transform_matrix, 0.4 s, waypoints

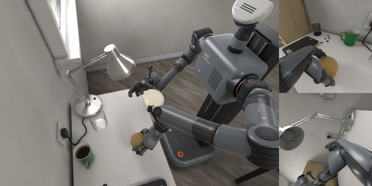R 475 -65 154, 14 85 51, 98 -3 -20, 96, tips 17 -13 122, 29 106 123, 6 107 124, -13 41 66. L 550 176 67, 37 -35 -86, -57 -82 10, 78, tips 17 0 124, 28 -94 125, 6 -94 125, -13 -42 57. Camera 656 491 856, -19 -60 -78, -96 27 2
right matrix: 0.156 0.978 0.137 0.475 -0.527 -0.035 0.849 -0.065 0.836 -0.204 0.510 0.154; gripper: 0.096; thumb: 0.017 -0.013 0.122; index: 0.029 0.106 0.123; middle: 0.006 0.107 0.124; ring: -0.013 0.041 0.066
left matrix: 0.739 -0.566 0.365 0.550 -0.453 -0.819 -0.353 0.176 0.499 0.096 -0.861 0.067; gripper: 0.078; thumb: 0.017 0.000 0.124; index: 0.028 -0.094 0.125; middle: 0.006 -0.094 0.125; ring: -0.013 -0.042 0.057

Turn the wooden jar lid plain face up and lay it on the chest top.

right index: 0.029 0.106 0.124
left matrix: 0.705 -0.596 0.386 0.552 -0.522 -0.803 -0.287 0.183 0.481 0.001 -0.877 0.038; gripper: 0.063; thumb: 0.018 -0.017 0.125; index: 0.027 -0.086 0.126; middle: 0.006 -0.086 0.125; ring: -0.013 -0.041 0.058
